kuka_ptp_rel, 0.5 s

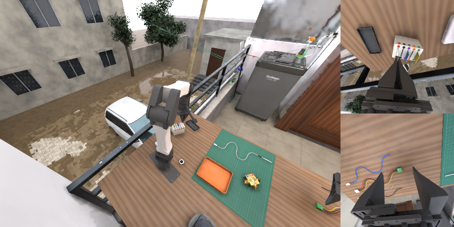R joints 1 28 72 83 89 -2, 398 -296 111, -6 1 -100, -4 100 1, 75. L joints -24 -1 110 65 96 41, 303 399 99, 6 15 -99, -91 41 1, 1. Camera -105 62 651, 49 55 -68, 75 -67 0

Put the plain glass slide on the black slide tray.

L: PTP_REL {A1 3.88, A2 1.64, A3 -14.34, A4 12.00, A5 3.11, A6 -4.11}
L: GRIP(0.0)
